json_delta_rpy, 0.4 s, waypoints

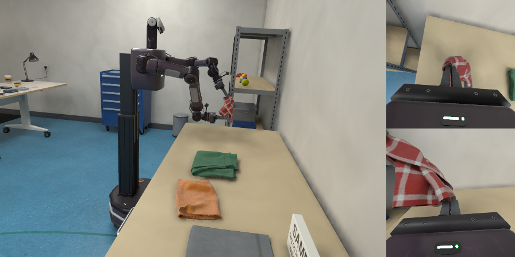R 605 32 940, 100 6 1, 6 -100 0, 2. L 601 145 1081, 58 -13 -80, -1 -99 15, 3. Base. Camera 584 -1842 1417, -11 95 -29, 99 13 6

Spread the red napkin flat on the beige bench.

{"right": {"position": {"x": 0.2, "y": -0.3, "z": -0.5}, "rotation": {"roll": 0.1, "pitch": 0.0, "yaw": -0.1}, "grip": 0.00}, "left": {"position": {"x": -2.4, "y": 29.7, "z": -1.4}, "grip": 0.05}}
